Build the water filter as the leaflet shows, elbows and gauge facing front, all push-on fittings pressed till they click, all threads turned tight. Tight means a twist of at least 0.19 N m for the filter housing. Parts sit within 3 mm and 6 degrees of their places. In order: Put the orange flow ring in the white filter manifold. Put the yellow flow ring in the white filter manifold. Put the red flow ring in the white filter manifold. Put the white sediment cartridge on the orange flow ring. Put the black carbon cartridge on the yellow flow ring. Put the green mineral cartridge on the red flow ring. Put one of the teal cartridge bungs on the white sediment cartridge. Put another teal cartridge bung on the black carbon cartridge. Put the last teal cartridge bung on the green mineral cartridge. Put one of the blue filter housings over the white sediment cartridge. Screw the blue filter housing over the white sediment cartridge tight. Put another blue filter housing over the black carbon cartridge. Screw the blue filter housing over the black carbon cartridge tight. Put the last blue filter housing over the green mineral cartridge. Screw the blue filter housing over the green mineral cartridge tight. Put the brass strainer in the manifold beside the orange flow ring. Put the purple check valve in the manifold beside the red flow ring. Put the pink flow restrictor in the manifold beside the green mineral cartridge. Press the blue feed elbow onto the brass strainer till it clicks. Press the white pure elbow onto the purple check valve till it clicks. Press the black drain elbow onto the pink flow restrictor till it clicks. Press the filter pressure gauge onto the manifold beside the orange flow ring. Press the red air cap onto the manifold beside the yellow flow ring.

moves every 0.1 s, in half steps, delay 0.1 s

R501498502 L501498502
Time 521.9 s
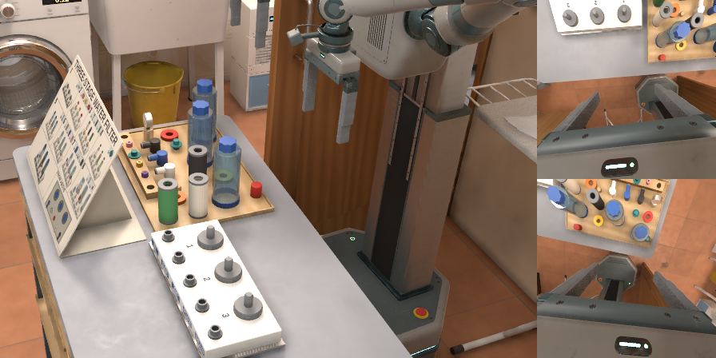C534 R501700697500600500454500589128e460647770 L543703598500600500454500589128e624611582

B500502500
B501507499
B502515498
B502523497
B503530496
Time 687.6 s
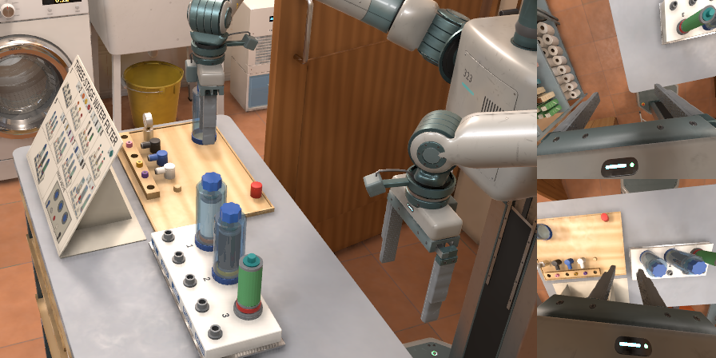C534 R481714606499600500533500406051e515645685 L568703476500600500466500594128e646610449

R474506655502394501500
R480506654502396501500
R484508653502396501500
R488508654502396501500e556528597
R490508655502394501500
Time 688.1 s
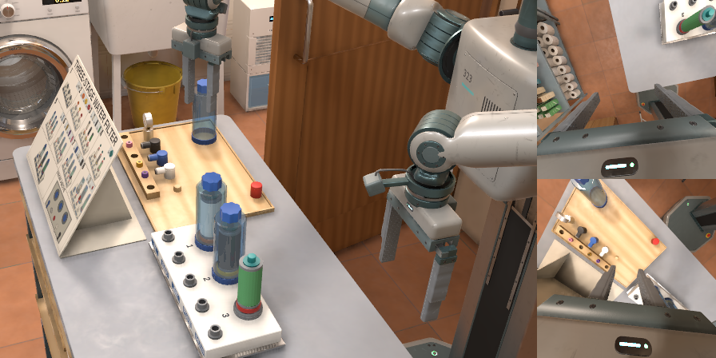C534 R476716640499600499591500458051e526653710 L568703476500600500466500594128e646610449

R495506654502396501500
R499506653502396501500
R501506652502398501500
R504508651502400499500
R504514649502400501500
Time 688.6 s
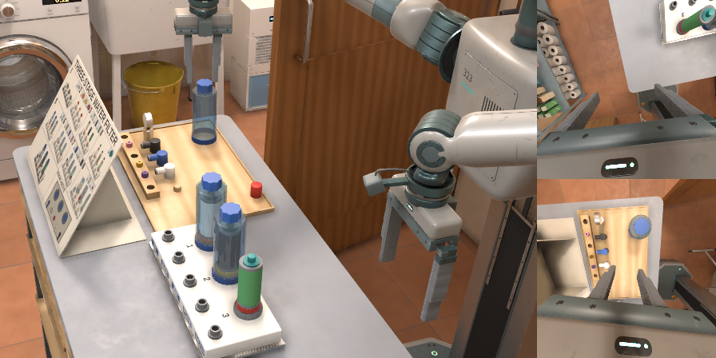C534 R475718671499600499596501528051e538659725 L568703476500600500466500594128e645610449

R507522641502404501500
R506542605502430501500
R504560559502458501500
R502552521
hold
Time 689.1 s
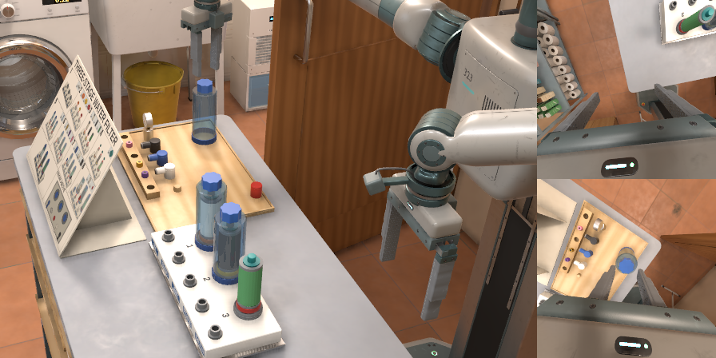C534 R476727695500600499567500575051e550666736 L568703476500600500466500594128e645610449

hold
hold
hold
hold
hold
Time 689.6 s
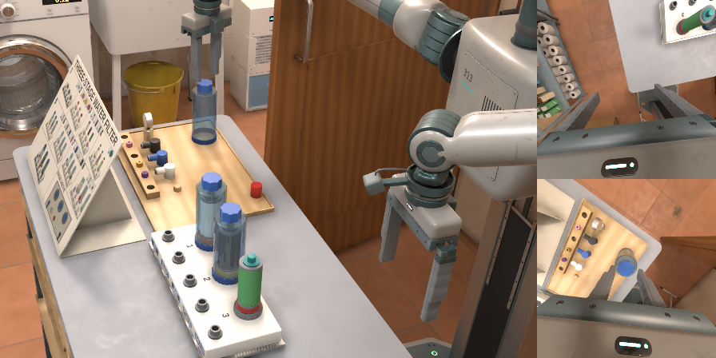C534 R476728695500600500567500575051e551666736 L568703476500600500466500594128e645610449

R503498497
R502498494
hold
hold
hold
R502516501e497496497
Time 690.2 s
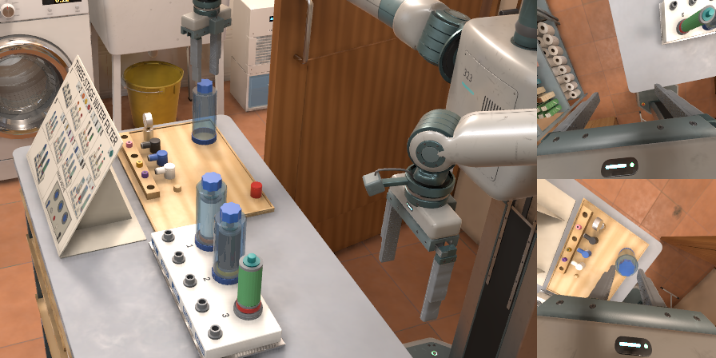C534 R476728694500600500567500575051e550666736 L568703476500600500466500594128e645610449

R502534501
R502542501
R502536499
R502522499
hold
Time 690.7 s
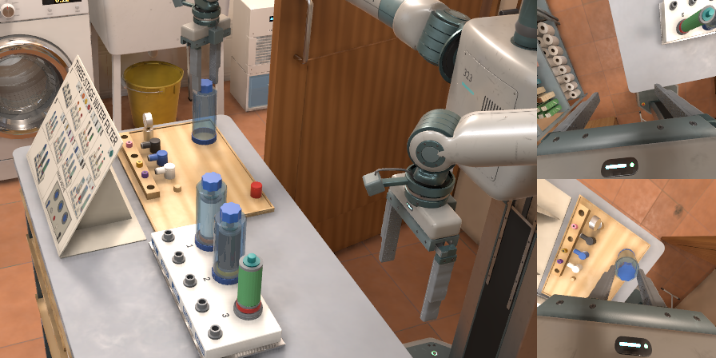C534 R475736694500600500567500575051e550667736 L568703476500600500466500594128e645610449

hold
R502498501500500500460
R502498501500500500460
R502498501500500500460
R502498499500500500490
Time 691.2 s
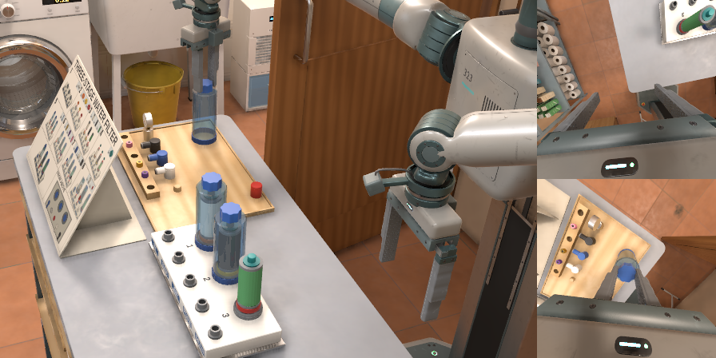C534 R475736694500600500567500575039e550667736 L568703476500600500466500594128e645610449

R502498499500500500490
R502498499500500500490
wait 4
R506472487
R509448469
R515428431
R522424398
R529426373502494501500e454460458
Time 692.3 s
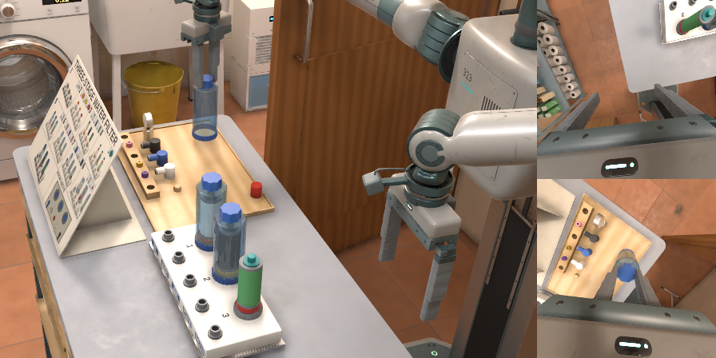C534 R477728687500600500567500575039e547665733 L568703476500600500466500594128e645610449

R529430365500488500500
R530432363500474500500
R531432365499460498500
R531432367501448498500
R529432365498444499500
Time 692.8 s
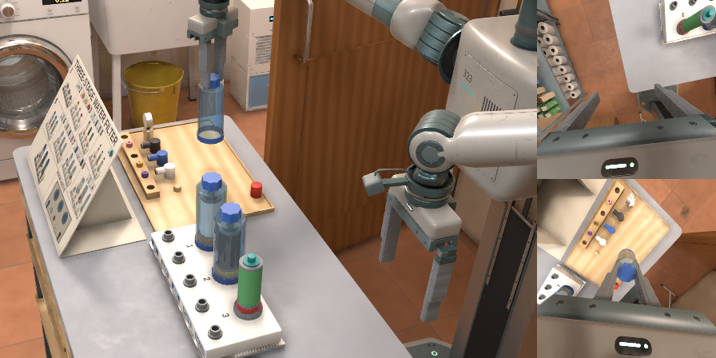C534 R483713658500600501552500585039e535655721 L568703476500600500466500594128e645610449

R529434365500442500500e441454415
R529434365498442499500e445448408
R529434365500440500500e447446400
R529432365498440499500e450450395
R531434365500442500500e454454390
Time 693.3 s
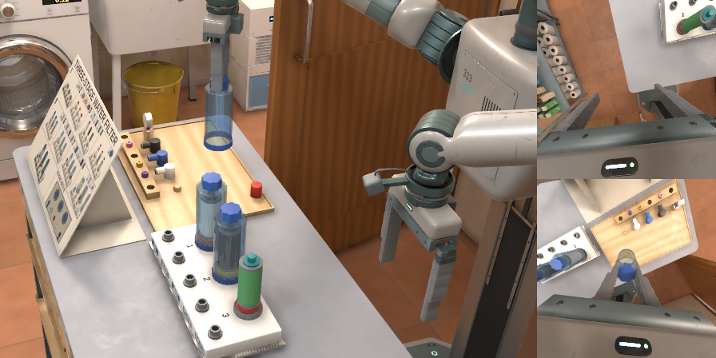C534 R488699628500600501510499600039e523644701 L568703476500600500466500594128e645610449

R531434365500442500500e459454385
R531434365500442500500e465456380
R529434365498440499500e470458376
R530448363498440499500e473468372
R531462359498438501500e477476365
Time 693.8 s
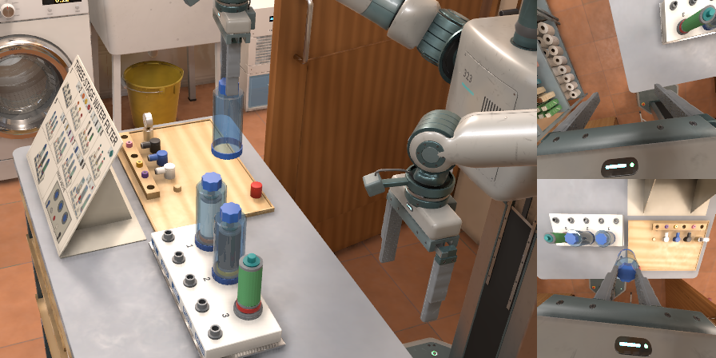C534 R494685597501600501465499594039e515634674 L568703476500600500466500594128e645610449

R532480355498436501500e480488362
R530490355498436501500e487494359
R530496355500436500500e494500357
R532498353500438500500e501504353
R532500353500448500500e512502352
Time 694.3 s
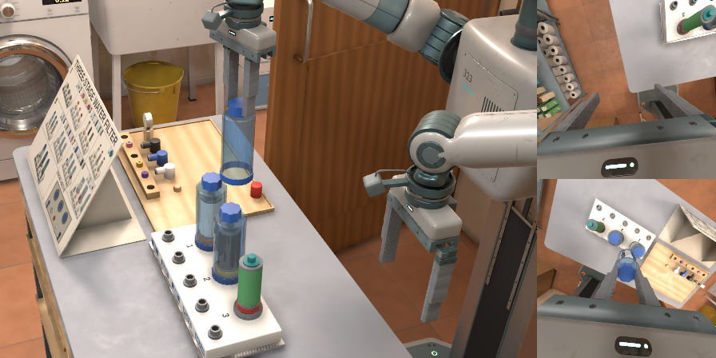C534 R500681565501600501425500566039e513632643 L568703475500600500466500594128e646610449

R532502355498462501500
R531514359498480501500
R529530367
R524546392
R516550426
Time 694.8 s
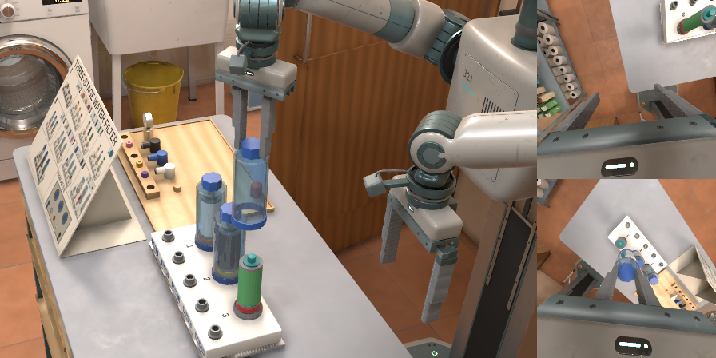C534 R507685533501600501412500548039e518635613 L568703475500600500466500594128e645610449

R508536463
R503518488
hold
hold
hold
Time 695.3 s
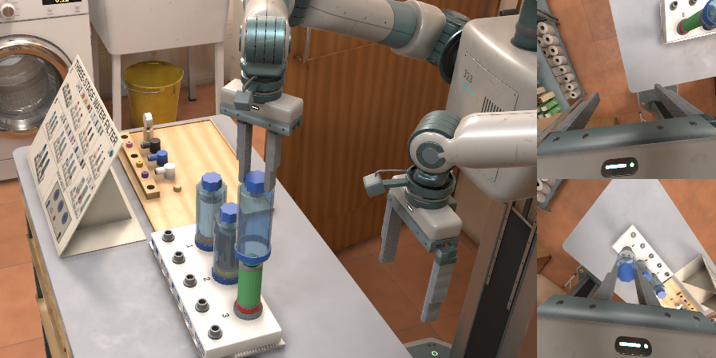C534 R508691525500600500412500548039e519638609 L568703476500600500466500594128e645610449

hold
hold
hold
R502496509
hold
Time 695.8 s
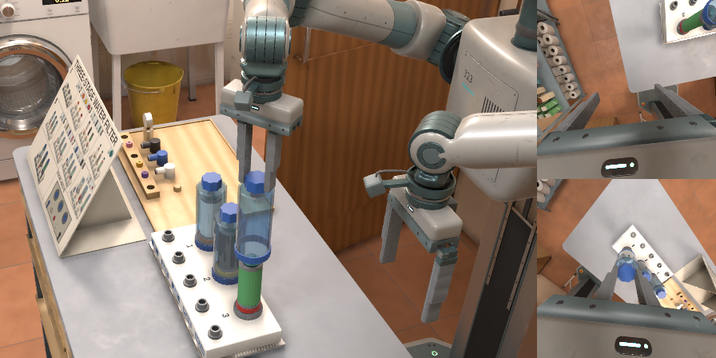C534 R508691525500600500412500548039e519638609 L568703475500600500466500594128e645610449

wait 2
R501498502
hold
R501500502
R499504504
R499518504
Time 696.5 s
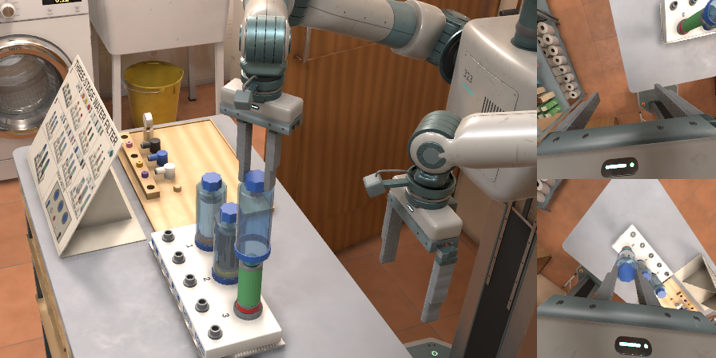C534 R508691525500600500412500548039e519638609 L568703475500600500466500594128e645610449

R499540504
R501564502
R501584502
R501596502
R501602502
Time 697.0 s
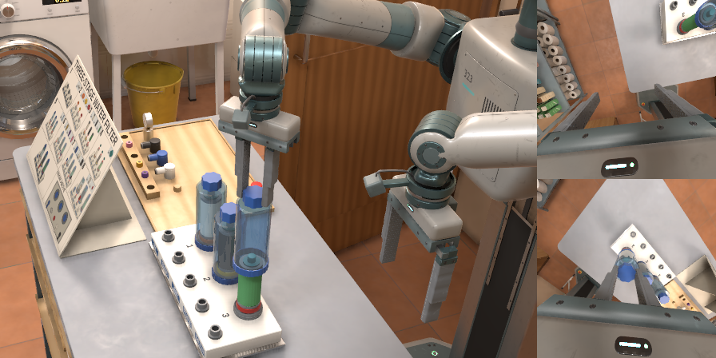C534 R508704525500600500412500548039e515646610 L568703475500600500466500594128e645610449

R501596502e487554501
R503582505e491544504
R501558504498500501500
R503532503
hold
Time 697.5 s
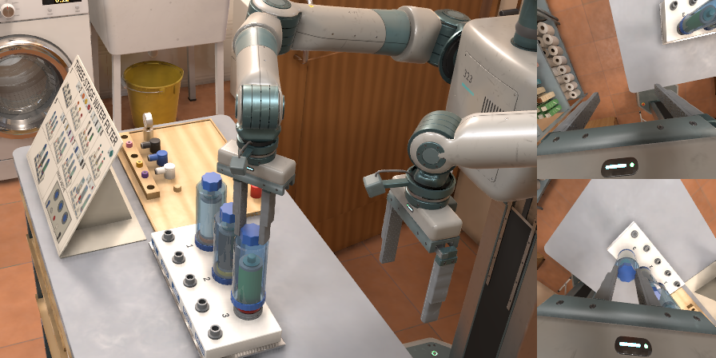C534 R508723525500600500412500548039e513655611 L568703475500600500466500594128e646610449

hold
hold
R501500502
R501504504
R501508504
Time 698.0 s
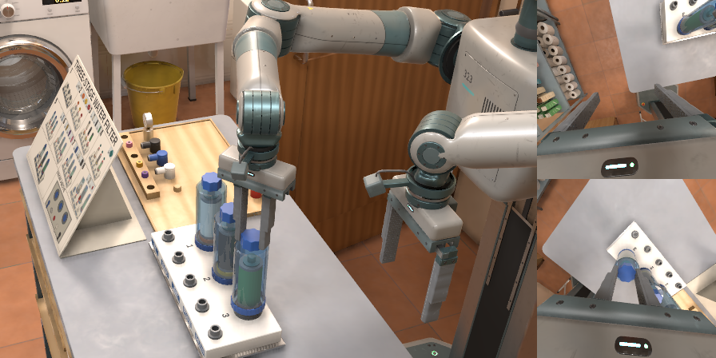C534 R508724525500600500412500548039e513655611 L568703475500600500466500594128e646610449

R501510504
hold
R501504504500500500500
hold
hold
R501504502500546500500
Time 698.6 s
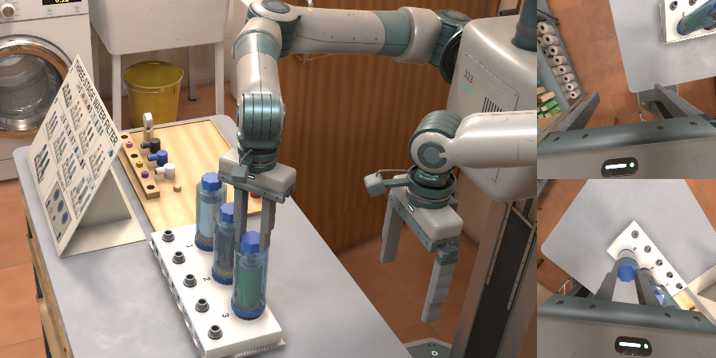C534 R508725525500600500412500548039e513656611 L569703475500600500466500594128e645610449

R501504502500594500500
R501504504500628500500
R501504504500636500500
R501504504500638500500e504490495
R501504504500638500500
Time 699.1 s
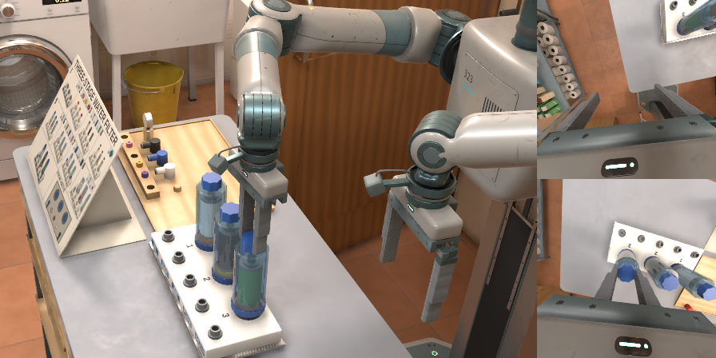C534 R508725525500600500468500595039e513654611 L569703475500600500466500594128e645610449

R499504504498640499500
R501504504498640499500e505482497
R501504504498640499500
R500504506498640499500
R500504506498640499500
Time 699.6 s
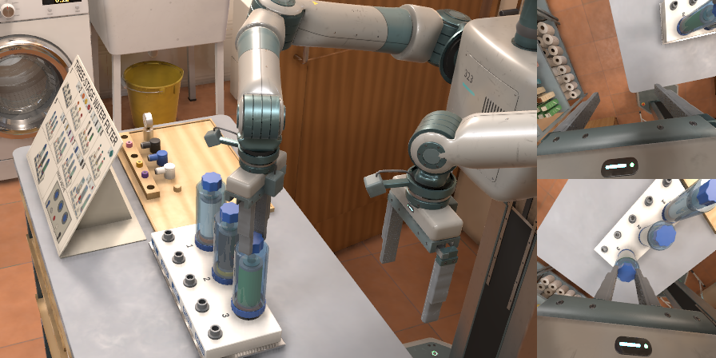C534 R508725525500600500567500574039e515649610 L569703475500600500466500594128e645610449

R500504506498638499500
R500504506498638499500
R500504506498638499500
R500504506498640501500e508478494
R502504507499640502500
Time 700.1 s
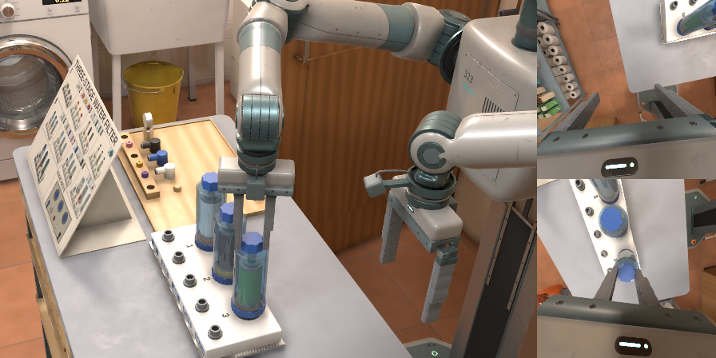C534 R508725525500600500599500489039e516646610 L568703475500600500466500594128e645610449

R502504507499640502500
R502504507499640502500
R503504505499638502500e513474489
R503504505499638502500
R503504505499638502500
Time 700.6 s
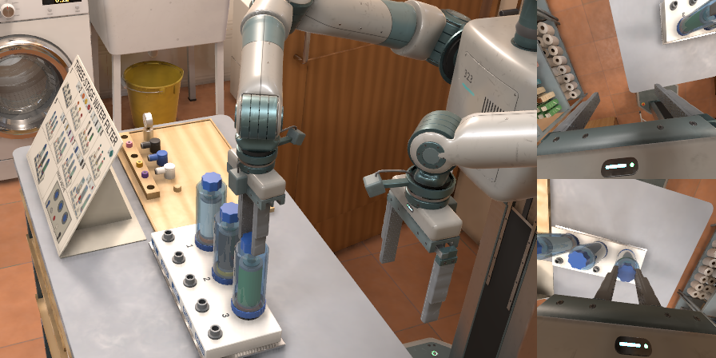C534 R508726525500600500529500404039e519639608 L568703475500600500466500594128e645610449

R503504505500640500500
R503504505500640500500
R503504505500640500500e524466482
R503504505500638500500
R503504505500630500500
